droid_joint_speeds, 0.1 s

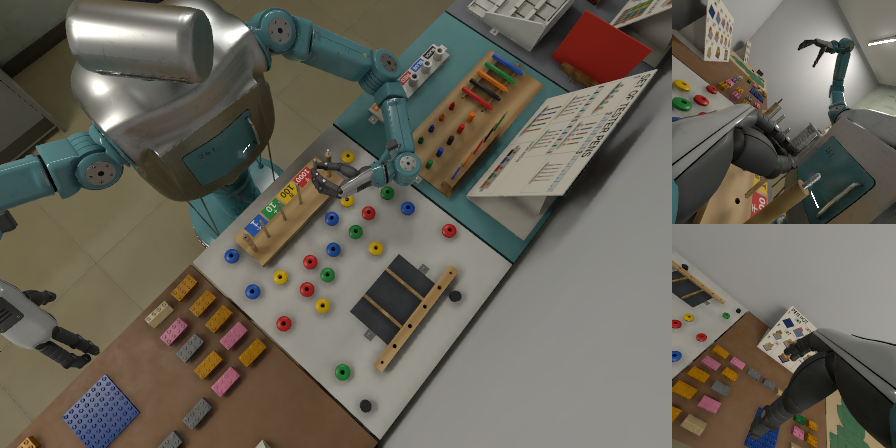R joints 30 114 25 105 113 -88 24, 394 -408 1218, 0 0 -100, 100 0 0, 96, tips 15 -12 123, 21 106 124, 4 106 125. L joints 57 46 -55 90 150 -86 0, 365 130 964, -93 -37 0, -37 93 0, 3, tips 16 -37 124, 22 -55 125, 4 -55 125. Torso joints 219. Base. Camera 709 -135 1882, -22 21 -95, 68 73 1

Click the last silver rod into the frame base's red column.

[0.00, 0.00, 0.00, 0.00, 0.00, 0.00, 0.00, 0.00, 0.000, 0.000, 0.000, 0.000, 0.000, 0.000, 0.000, 0.000, 0.000, -0.04, -0.05, 0.00, -0.08, -0.07, -0.03, -0.10, 1.00, 0.000, 0.000, 0.000, 0.000, 0.000, 0.000, 0.000, 0.000, 0.000, 0.000, 0.000, 0.000, 0.00]
